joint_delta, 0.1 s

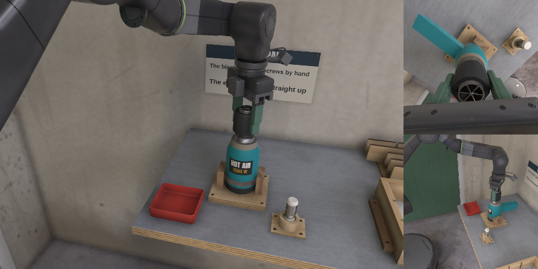R joints 41 62 39 0 80 -153, 549 -509 200, 0 0 -100, -92 -38 0, 57. Torso joints 471. Camera -99 -324 539, 87 -11 -49, -12 -99 1

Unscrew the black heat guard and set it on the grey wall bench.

R500483477500541511489
